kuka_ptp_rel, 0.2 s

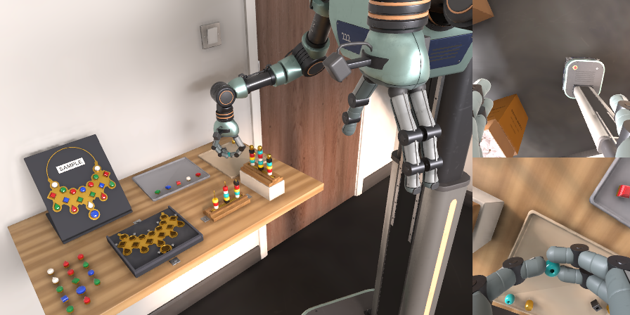R joints -13 36 96 36 -81 42, 351 -428 62, 0 0 -100, 78 -63 0, 5, tips 0 -14 129, 12 4 130, -12 13 131. L joints 16 99 128 -73 97 -52, 348 384 496, 0 0 -100, 0 -100 0, 126, tips 0 75 145, 12 -74 147, -12 -74 147. Torso joints 896. Base. Camera 630 745 739, -22 -84 -49, -95 29 -8

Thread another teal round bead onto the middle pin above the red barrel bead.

R: PTP_REL {A1 6.46, A2 -6.03, A3 -1.08, A4 -5.64, A5 -5.76, A6 -1.03}
R: GRIP(0.0)
L: PTP_REL {A1 0.52, A2 -0.78, A3 0.16, A4 -0.28, A5 0.80, A6 0.33}
